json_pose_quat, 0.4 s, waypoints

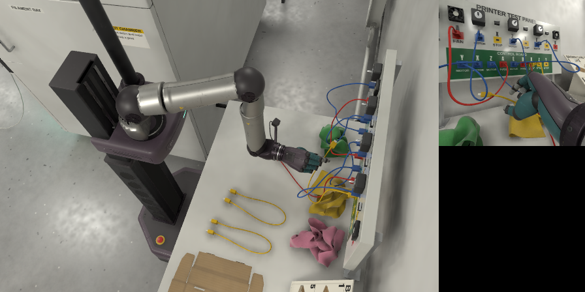R 636 113 107, 86 27 -44, 51 -56 65, 14, tips 15 26 124, 15 67 126, 6 43 74, -10 40 66, -21 39 60. Base. Camera 635 -531 1276, -27 45 -85, 94 30 -14
{"arm": {"position": [0.636, 0.113, 0.107], "rotation": [0.133, 0.718, 0.449, 0.515], "gripper": 0.014, "thumb": [0.015, 0.026, 0.124], "index": [0.015, 0.067, 0.126], "middle": [0.006, 0.043, 0.074], "ring": [-0.010, 0.040, 0.066], "little": [-0.021, 0.039, 0.060]}, "base": [0.000, 0.000, 0.000]}

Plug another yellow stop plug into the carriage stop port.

{"arm": {"position": [0.639, 0.114, 0.106], "rotation": [0.133, 0.718, 0.450, 0.514], "gripper": 0.012, "thumb": [0.015, 0.029, 0.124], "index": [0.015, 0.064, 0.126], "middle": [0.006, 0.044, 0.074]}}
